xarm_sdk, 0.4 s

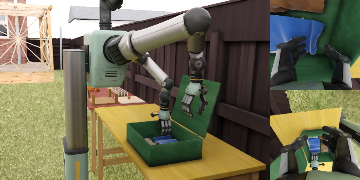R 426 -285 315, 0 0 -100, -100 2 0, 40, tips 0 -29 144, 23 29 147, 0 28 146, -23 28 146. L 467 143 74, -1 6 -100, 0 100 6, 50, tips 0 34 145, 23 -33 146, 0 -33 147, -23 -33 147. Base. Camera -236 -1306 634, 32 93 -18, 94 -33 1
right.set_servo_cartesian([426.1, -285.1, 315.5, 179.8, -0.1, -91.2])
right.set_gripper_position(269)
right.move_thumb(0.0, -29.5, 144.4)
right.move_index(23.0, 28.6, 146.8)
right.move_middle(0.0, 28.2, 146.4)
right.move_ring(-23.0, 27.6, 146.2)
left.set_servo_cartesian([466.8, 143.2, 74.1, 176.4, -0.3, 179.9])
left.set_gripper_position(334)
left.move_thumb(0.0, 34.3, 144.8)
left.move_index(23.0, -32.9, 146.4)
left.move_middle(0.0, -33.1, 146.7)
left.move_ring(-23.0, -33.2, 146.6)
base.move(0.0, 0.0, 0.0)

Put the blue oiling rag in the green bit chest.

right.set_servo_cartesian([426.1, -285.4, 315.5, 179.8, -0.1, -91.3])
right.set_gripper_position(270)
right.move_thumb(0.0, -29.7, 144.4)
right.move_index(23.0, 28.2, 146.7)
right.move_middle(0.0, 28.4, 146.5)
right.move_ring(-23.0, 28.2, 146.0)
left.set_servo_cartesian([467.4, 124.1, 110.8, 176.3, -0.4, 180.0])
left.set_gripper_position(337)
left.move_thumb(0.0, 34.9, 144.4)
left.move_index(23.0, -33.3, 146.6)
left.move_middle(0.0, -33.3, 146.9)
left.move_ring(-23.0, -33.7, 146.6)
base.move(0.1, 0.0, 0.0)
